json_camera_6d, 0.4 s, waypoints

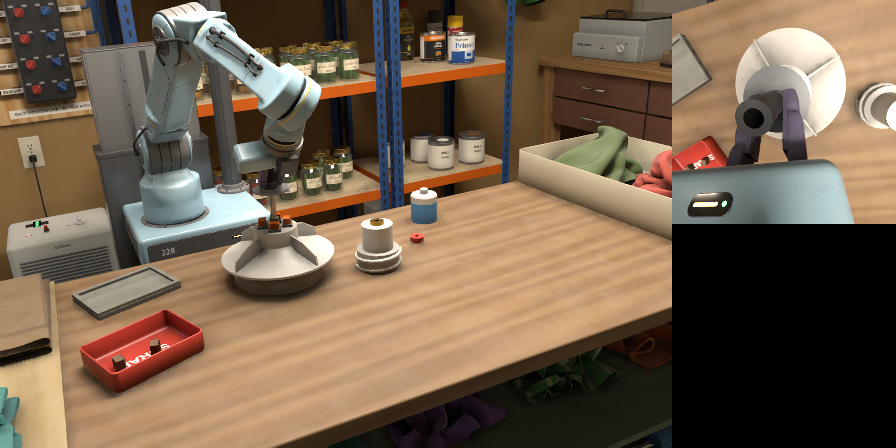R -107 -81 1131, -18 59 79, 90 -21 37, 19. Base. Camera 521, -6 -93 -37
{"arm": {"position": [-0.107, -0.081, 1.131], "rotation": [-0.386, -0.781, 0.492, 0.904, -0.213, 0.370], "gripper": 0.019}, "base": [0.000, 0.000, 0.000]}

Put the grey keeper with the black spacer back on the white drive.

{"arm": {"position": [-0.107, -0.078, 1.132], "rotation": [-0.386, -0.780, 0.492, 0.904, -0.213, 0.370], "gripper": 0.010}, "base": [0.000, 0.000, 0.000]}
